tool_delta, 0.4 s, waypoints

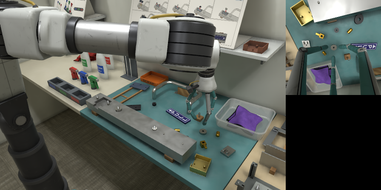R 201 585 741, -1 100 0, -8 0 100, 43, tips 0 -28 200, 24 14 200, -25 14 199. Base. Camera 672, -4 52 85, 100 8 0

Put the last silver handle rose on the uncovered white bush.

R488510575500500515500i500500500m500500500 B500500500
